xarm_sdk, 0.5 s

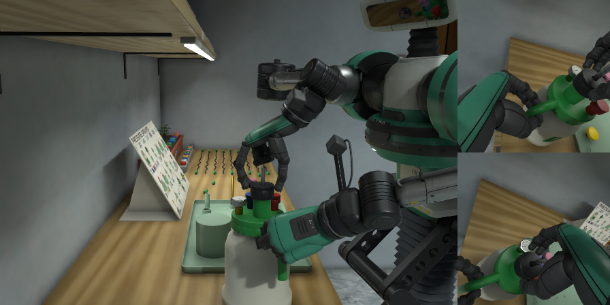R 426 120 259, -1 -1 -100, 83 -56 0, 48, tips 14 15 124, 24 78 126, 6 77 125, -10 42 58, -22 41 52. L 410 195 180, -9 -81 -58, -99 -1 17, 10, tips 14 -34 124, 21 -60 126, 6 -59 124, -10 -43 55, -22 -42 50. Base. Camera 622 859 474, -17 -96 -20, -98 17 1
right.set_servo_cartesian([425.7, 119.5, 259.1, -179.7, 1.0, 55.7])
right.set_gripper_position(422)
right.move_thumb(14.2, 14.8, 124.2)
right.move_index(23.6, 77.5, 125.6)
right.move_middle(5.6, 77.4, 125.3)
right.move_ring(-10.2, 41.8, 58.0)
right.move_little(-21.7, 40.9, 52.3)
left.set_servo_cartesian([410.4, 194.7, 179.8, 163.7, -53.0, -76.5])
left.set_gripper_position(89)
left.move_thumb(14.1, -34.4, 123.6)
left.move_index(21.3, -59.5, 125.6)
left.move_middle(6.1, -59.4, 124.4)
left.move_ring(-9.9, -43.1, 55.4)
left.move_little(-22.0, -42.4, 50.4)
base.move(0.0, 0.0, 0.0)

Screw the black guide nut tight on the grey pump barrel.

right.set_servo_cartesian([426.1, 120.1, 270.0, -179.7, 0.3, 63.9])
right.set_gripper_position(448)
right.move_thumb(14.7, 13.4, 124.2)
right.move_index(23.6, 79.4, 125.6)
right.move_middle(6.5, 79.8, 125.3)
right.move_ring(-10.2, 40.7, 64.6)
right.move_little(-21.4, 39.2, 58.8)
left.set_servo_cartesian([410.4, 194.8, 179.9, 163.6, -52.9, -76.5])
left.set_gripper_position(0)
left.move_thumb(18.7, -64.8, 109.8)
left.move_index(20.0, -41.6, 118.4)
left.move_middle(5.4, -46.5, 117.7)
left.move_ring(-10.1, -42.6, 55.9)
left.move_little(-21.5, -41.9, 50.8)
base.move(0.0, 0.1, 0.0)
